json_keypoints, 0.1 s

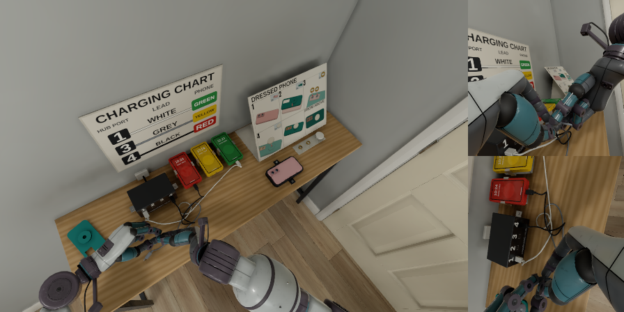R 696 43 117, 57 74 -34, 20 -54 -82, 0, tips 22 45 153, 24 73 155, 9 55 80. L 716 65 123, -8 -70 -71, -51 64 -58, 0, tips 22 -43 154, 25 -71 155, 9 -55 83. Base. Camera 476 12 926, 38 -35 -86, -56 -83 9
{"right": {"points": [627.8, -46.7, 158.2, 694.4, 48.0, 125.0, 698.5, 37.3, 108.7], "thumb": [21.6, 44.6, 152.7], "index": [24.3, 72.8, 154.5], "middle": [8.6, 54.7, 80.2]}, "left": {"points": [725.7, 149.8, 207.8, 710.7, 71.7, 117.4, 720.8, 58.9, 129.0], "thumb": [22.3, -43.4, 153.6], "index": [24.6, -71.5, 155.2], "middle": [9.0, -54.7, 82.6]}, "base": [0.0, 0.0, 0.000]}

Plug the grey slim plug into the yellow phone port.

{"right": {"points": [627.7, -46.7, 158.3, 694.3, 48.0, 125.2, 698.4, 37.3, 108.8], "thumb": [22.6, 54.4, 149.9], "index": [25.9, 62.7, 151.5], "middle": [8.6, 55.1, 79.6]}, "left": {"points": [725.7, 149.6, 207.7, 710.4, 71.9, 116.9, 721.1, 58.3, 129.2], "thumb": [22.3, -41.4, 153.6], "index": [24.6, -73.5, 155.3], "middle": [9.0, -54.7, 82.3]}, "base": [0.0, 0.1, 0.000]}
